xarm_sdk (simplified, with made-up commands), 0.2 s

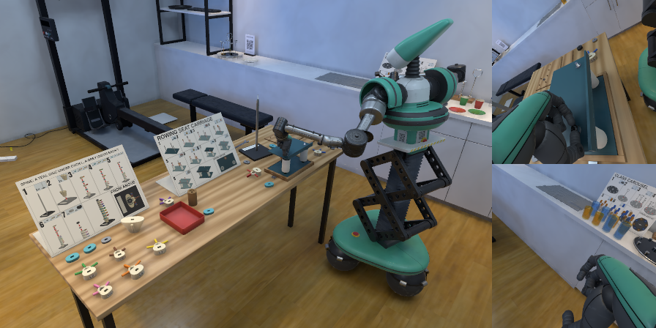R 546 -363 169, 27 22 -94, 64 -77 1, 34, tips 16 13 110, 15 80 110, 6 44 74, -10 40 66, -21 39 60. L 235 584 125, 0 0 -100, -67 75 0, 1, tips 18 -35 106, 19 -59 107, 6 -43 73, -10 -40 65, -21 -39 59. Base. Camera -1009 1512 940, 76 -43 -49, -49 -87 1
right.set_servo_cartesian([546.0, -362.9, 169.4, 179.7, -20.3, 39.8])
right.set_gripper_position(301)
right.move_thumb(15.5, 12.9, 109.7)
right.move_index(15.2, 80.0, 110.3)
right.move_middle(6.1, 43.8, 74.4)
right.move_ring(-10.0, 40.0, 65.9)
right.move_little(-21.0, 39.3, 59.6)
left.set_servo_cartesian([235.4, 583.9, 124.8, -179.8, 0.0, -138.3])
left.set_gripper_position(12)
left.move_thumb(17.6, -34.8, 105.9)
left.move_index(18.6, -59.0, 107.0)
left.move_middle(6.1, -43.4, 73.5)
left.move_ring(-9.6, -40.0, 65.3)
left.move_little(-21.1, -39.3, 59.0)
base.move(0.0, 0.0, 0.0)

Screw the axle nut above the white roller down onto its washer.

right.set_servo_cartesian([546.5, -362.7, 169.2, 179.7, -20.2, 39.8])
right.move_thumb(15.6, 13.0, 109.7)
right.move_index(15.2, 79.9, 110.2)
right.move_middle(6.3, 43.7, 74.8)
right.move_ring(-10.0, 40.1, 65.2)
right.move_little(-21.5, 39.3, 58.9)
left.set_servo_cartesian([236.0, 582.5, 123.4, -179.9, 0.1, -167.3])
left.set_gripper_position(0)
left.move_thumb(19.5, -51.3, 96.4)
left.move_index(21.5, -44.5, 97.5)
left.move_middle(6.3, -43.1, 70.7)
left.move_ring(-9.6, -40.2, 62.3)
left.move_little(-21.1, -39.3, 56.6)
